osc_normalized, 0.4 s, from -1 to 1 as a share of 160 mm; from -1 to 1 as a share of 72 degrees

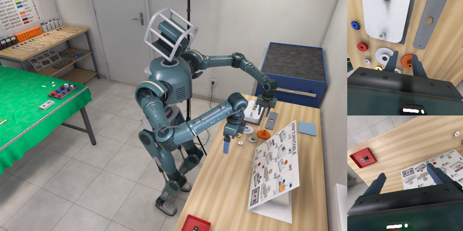R 487 -252 316, 0 0 -100, 0 100 0, 110. L 523 305 109, -1 1 -100, 100 6 -1, 37. Base. Camera 669 -992 1037, -42 67 -61, 86 51 -3

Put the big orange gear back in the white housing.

[0.000, 0.000, 0.000, 0.000, 0.000, 0.000, -1.00, 0.210, -0.391, -0.172, 0.000, 0.000, 0.000, 0.33, 0.000, 0.000, 0.000]
